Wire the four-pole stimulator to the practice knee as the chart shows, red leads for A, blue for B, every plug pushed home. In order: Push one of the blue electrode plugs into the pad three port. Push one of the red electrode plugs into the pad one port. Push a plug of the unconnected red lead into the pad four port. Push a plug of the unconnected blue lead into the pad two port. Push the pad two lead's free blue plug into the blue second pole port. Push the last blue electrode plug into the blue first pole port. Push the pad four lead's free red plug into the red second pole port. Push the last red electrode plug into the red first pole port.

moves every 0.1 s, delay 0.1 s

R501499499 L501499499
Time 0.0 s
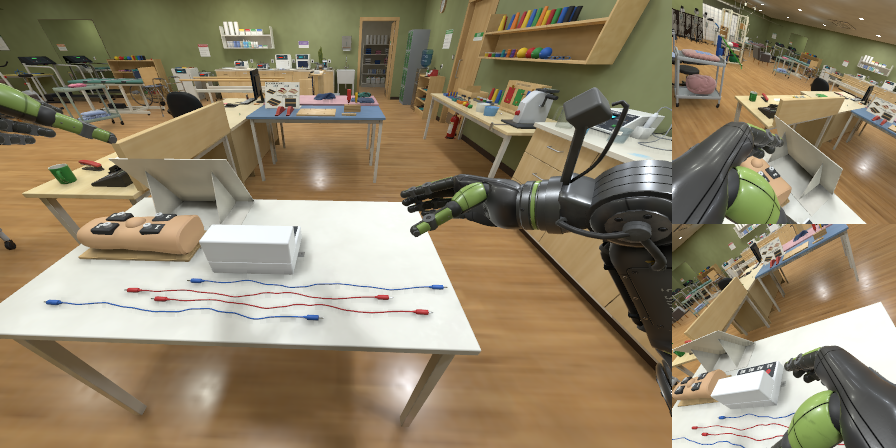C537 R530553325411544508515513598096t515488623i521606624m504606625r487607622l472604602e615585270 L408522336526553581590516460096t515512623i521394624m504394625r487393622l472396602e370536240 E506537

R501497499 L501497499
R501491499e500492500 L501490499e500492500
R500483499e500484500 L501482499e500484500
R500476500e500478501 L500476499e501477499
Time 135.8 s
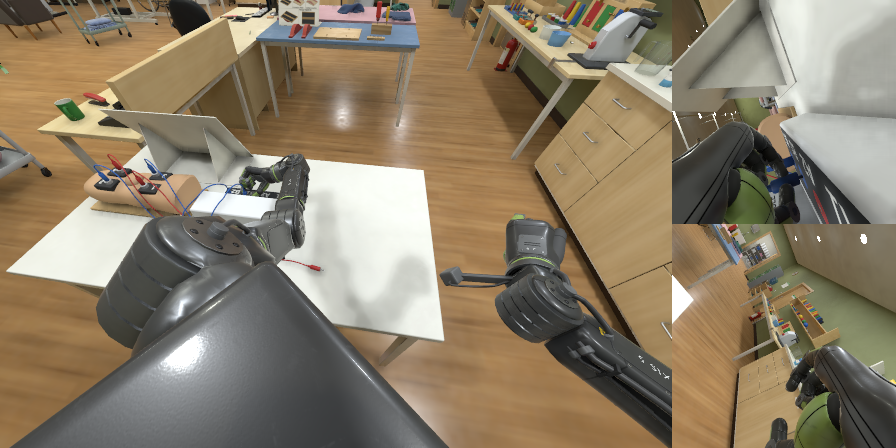C552 R589601310554578532521451585019t517524607i517570607m506544574r490541565l479539560e611582218 L420645391433543440566499425001t518466607i518445610m507455562r490457556l478458551e470608327 E545552

L502508496
L502509496
hold
hold
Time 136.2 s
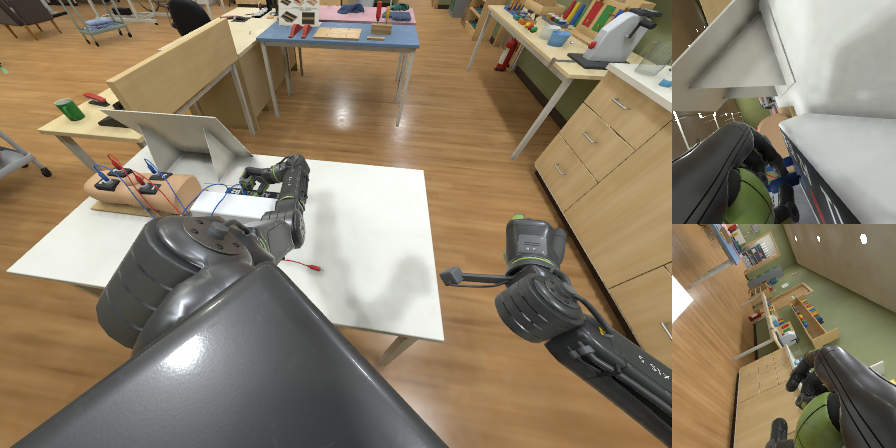C552 R589601310554578532521451585019t517524607i517570607m506544574r490541565l479539560e611582218 L420645391433543440566499425001t518466607i518445610m507455562r490457556l478458551e470608327 E545552

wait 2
L501501498
L499498499
L499496499
hold
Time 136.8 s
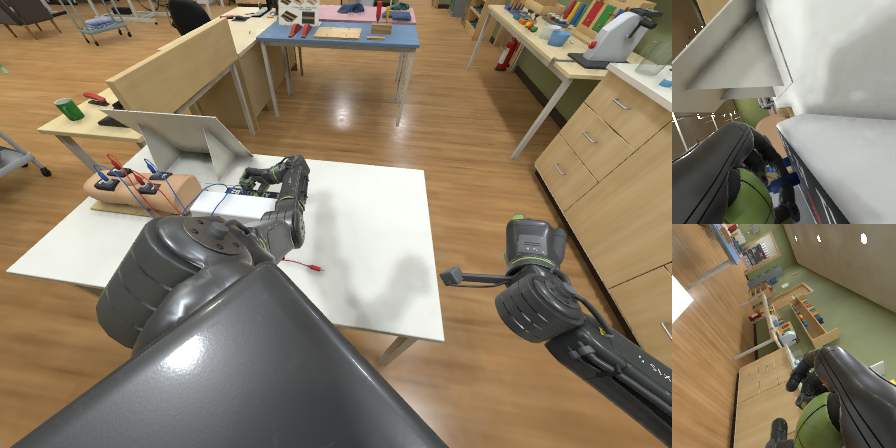C552 R589601310554578532521451585019t517524607i517570607m506544574r490541565l479539560e611582217 L420645391433543440566498425001t518466607i518445610m507455562r490457556l478458551e470608326 E545552

L500499498t501479485i506525479
L501502498t500483489i505522484r500499499
L501504498t500488492i504519488m500499499l500499499
L502505497
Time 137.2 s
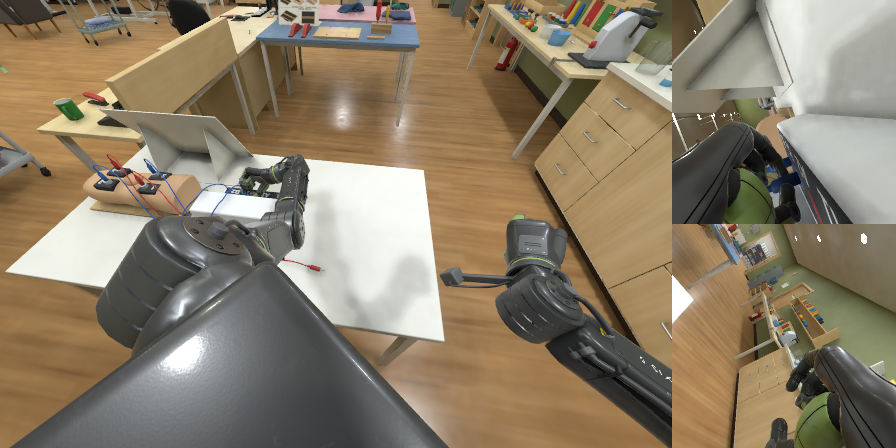C552 R589601309554578532521451585019t517524607i517570607m506544574r490541565l479539560e611582217 L420646391433543440566499425001t518466607i518445610m507455562r490457555l478458551e470608327 E545552

L502505497t501486490i505521485
Lt501483488i505523483m500501501r500500501l500501501
Lt502481487i506524481
Lt502479485i506526479
Lt502482489i505522485
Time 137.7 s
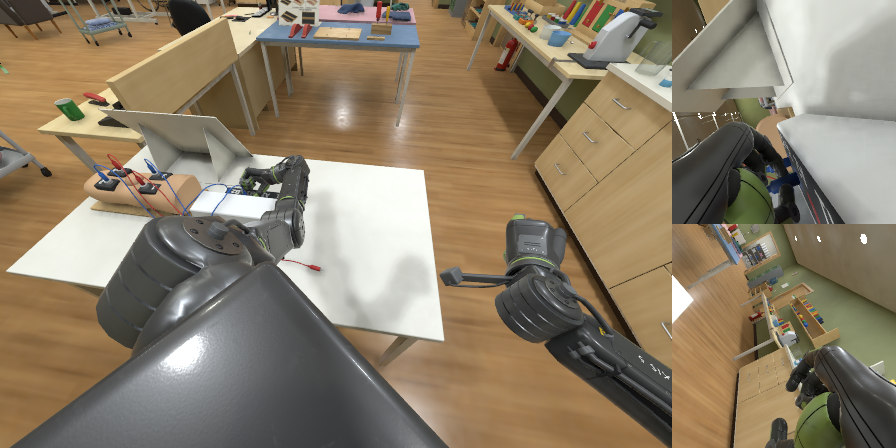C552 R589601310554578532521451585019t517524607i517570607m506544574r490541565l479539560e611582218 L420646391433543440566499425001t518466607i518445610m507455562r490456556l478458551e470608327 E545552

L501503497t501494497i502508496
L501502497t500501500i500499500
L501501497t500504501i499497500
L501499498t500506501i499496500
L502495499t499512498i498484497m500501505r500502504l500500501
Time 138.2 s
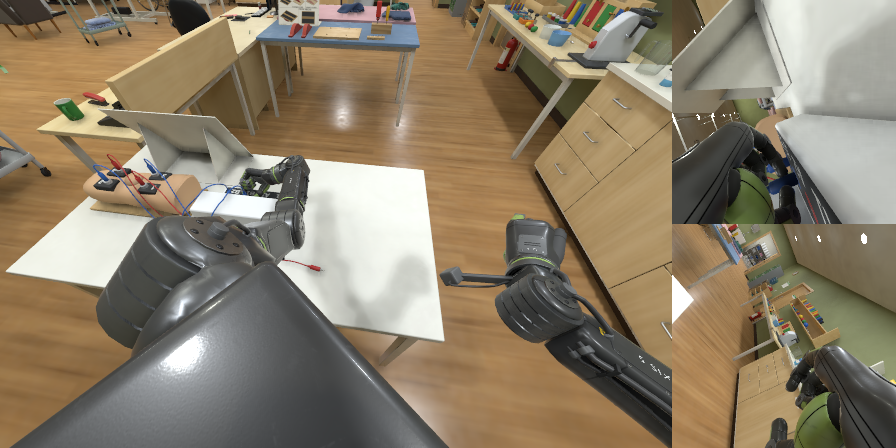C552 R589601309554578532521451585019t517524607i517570607m506544574r490541565l479539560e611582217 L420646391433543440566498425007t518470608i518442610m507455562r490456556l478458551e470608326 E545552

L503492500t499509500i498484497m500502507r500501504l501502505
L506488503t499503499i499491498m500502508r500501504l501501504
L509484507501501500500i500499500m500500506r500503504l501502505
L511480514507503497500t500498499i500502500m500499505r500502504l500500503
